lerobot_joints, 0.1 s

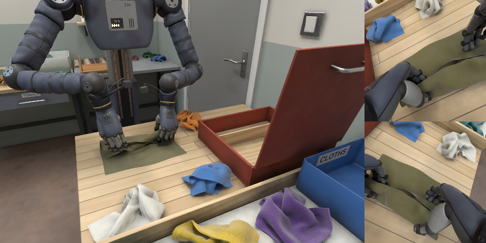R joints 29 36 -53 105 43 -79 59, 422 -107 865, -45 24 -86, 89 1 -46, 70, tips 15 4 124, 21 89 126, 4 89 125, -12 90 121, -27 92 108. L joints 16 19 -44 101 22 -81 54, 413 37 829, -38 -25 -89, -92 0 40, 14, tips 15 -29 125, 21 -59 125, 4 -57 125, -12 -61 122, -28 -53 109. Torso joints 809. Base. Camera 1165 -195 1304, -81 37 -46, 41 91 1
{"right_j1.pos": 28.5, "right_j2.pos": 35.6, "right_j3.pos": -53.4, "right_j4.pos": 105.4, "right_j5.pos": 42.6, "right_j6.pos": -78.7, "right_j7.pos": 58.8, "right_grip.pos": 73, "right_thumb_x.pos": 14.6, "right_thumb_y.pos": 4.4, "right_thumb_z.pos": 124.4, "right_index_x.pos": 21.1, "right_index_y.pos": 89.1, "right_index_z.pos": 125.5, "right_middle_x.pos": 3.6, "right_middle_y.pos": 89.0, "right_middle_z.pos": 125.1, "right_ring_x.pos": -12.2, "right_ring_y.pos": 89.7, "right_ring_z.pos": 121.2, "right_little_x.pos": -27.2, "right_little_y.pos": 91.9, "right_little_z.pos": 108.3, "left_j1.pos": 16.0, "left_j2.pos": 18.6, "left_j3.pos": -44.4, "left_j4.pos": 101.4, "left_j5.pos": 22.3, "left_j6.pos": -81.3, "left_j7.pos": 53.8, "left_grip.pos": 14, "left_thumb_x.pos": 15.3, "left_thumb_y.pos": -28.9, "left_thumb_z.pos": 124.8, "left_index_x.pos": 20.5, "left_index_y.pos": -58.7, "left_index_z.pos": 125.1, "left_middle_x.pos": 4.2, "left_middle_y.pos": -56.6, "left_middle_z.pos": 125.4, "left_ring_x.pos": -12.1, "left_ring_y.pos": -60.9, "left_ring_z.pos": 121.5, "left_little_x.pos": -28.0, "left_little_y.pos": -53.4, "left_little_z.pos": 108.7, "t1.pos": 809.0, "forward.pos": 0.0, "left.pos": 0.0, "turn_left.pos": 0.0}

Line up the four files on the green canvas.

{"right_j1.pos": 26.5, "right_j2.pos": 37.3, "right_j3.pos": -53.7, "right_j4.pos": 109.9, "right_j5.pos": 36.9, "right_j6.pos": -76.3, "right_j7.pos": 61.1, "right_grip.pos": 72, "right_thumb_x.pos": 14.7, "right_thumb_y.pos": 4.4, "right_thumb_z.pos": 124.5, "right_index_x.pos": 21.1, "right_index_y.pos": 88.8, "right_index_z.pos": 125.4, "right_middle_x.pos": 3.7, "right_middle_y.pos": 89.1, "right_middle_z.pos": 125.1, "right_ring_x.pos": -12.6, "right_ring_y.pos": 89.2, "right_ring_z.pos": 121.2, "right_little_x.pos": -27.2, "right_little_y.pos": 91.9, "right_little_z.pos": 108.4, "left_j1.pos": 13.2, "left_j2.pos": 19.9, "left_j3.pos": -45.6, "left_j4.pos": 104.4, "left_j5.pos": 16.5, "left_j6.pos": -77.1, "left_j7.pos": 55.3, "left_grip.pos": 0, "left_thumb_x.pos": 15.2, "left_thumb_y.pos": -31.7, "left_thumb_z.pos": 124.4, "left_index_x.pos": 20.5, "left_index_y.pos": -57.7, "left_index_z.pos": 124.8, "left_middle_x.pos": 4.2, "left_middle_y.pos": -56.5, "left_middle_z.pos": 124.9, "left_ring_x.pos": -12.1, "left_ring_y.pos": -60.0, "left_ring_z.pos": 120.9, "left_little_x.pos": -27.9, "left_little_y.pos": -53.4, "left_little_z.pos": 108.8, "t1.pos": 808.8, "forward.pos": 0.1, "left.pos": 0.0, "turn_left.pos": 0.0}
